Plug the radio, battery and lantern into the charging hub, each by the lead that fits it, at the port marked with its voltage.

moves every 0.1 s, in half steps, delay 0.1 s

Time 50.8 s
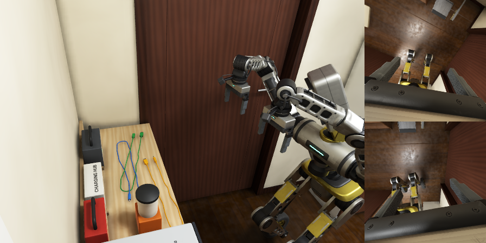C535 R568677534500600500453500588110e610648587 L590667458500600500453500588110e654639438

hold
R500498500 L500498500
R500490500e500490500 L500490500e500490500
R500480500e500480500 L500480500e500478500
R500472500e500470500 L500472500e501468499
R500464500e500464500 L500464500e500462500
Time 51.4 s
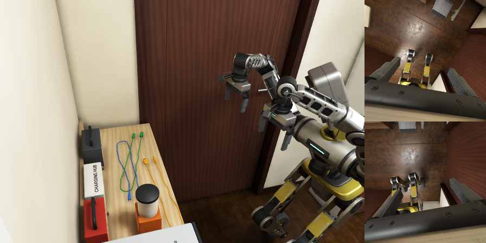C535 R568674534500600500453500588110e610646587 L590664458500600500453500588110e654637438

R500454500e501458499 L500454500e499460501
R500446500e501454496 L500446500e494462506
R500452500e500456497 L500452500e497460503
R500458500e500458500 L500458500e500458500
R500460500e500458500 L500458500e500458500
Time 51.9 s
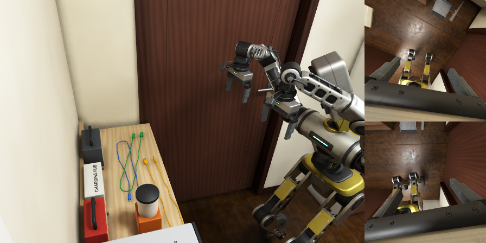C535 R568661534500600500453500588110e610634586 L590651458500600500453500588110e653627439

R500458500e500458500 L500458500e500458500
R500460500e500460500 L500462500e501458499
R500460500e500460500 L500460500e500460500
R500462500e500460500 L500460500e500460500
R500458500e500458500 L500460500e500460500
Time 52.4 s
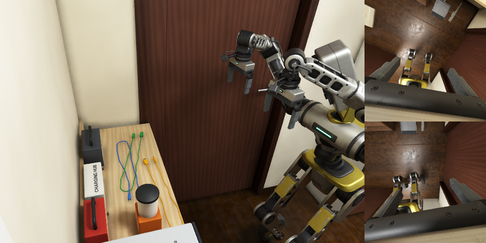C535 R568650534500600500453500588110e610623586 L590640458500600500452500588110e653615439

R500460500e500460500 L499460499e500460500
R500462500e499460501 L499462499e501460499
R500462500e500460500 L500462500e500460500
R500462500e500460500 L500460500e501460499
R500460500e500460500 L500460500e500460500
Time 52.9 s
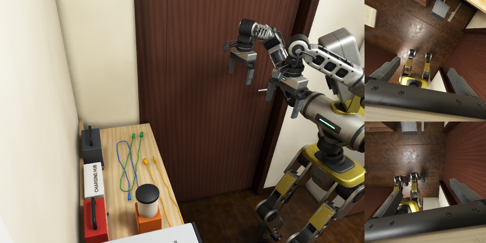C535 R568639534500600500453500588110e610612586 L590629457500600500453500588110e653604439

R500460500e500460500 L500460500e500460500
R500460500e500460500 L500460500e500460500
R500458500e500460500 L500460500e500460500
R500460500e500460500 L500460500e500460500
R500460500e500460500 L500460500e500460500
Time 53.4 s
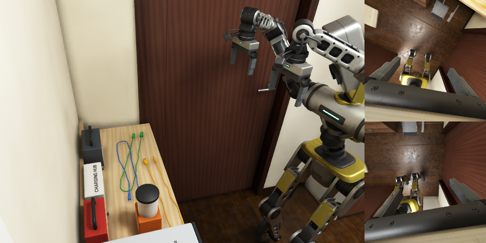C535 R568628534500600500453500588110e610601586 L590618457500600500453500588110e653593439

R500462500e500460500 L500462500e501460499
R500462500e499460501 L500462500e501460499
R500466500e499462504 L500466500e503458497
R500474500e499468504 L500474500e504460493
R500486500e500480503 L500484500e503476494
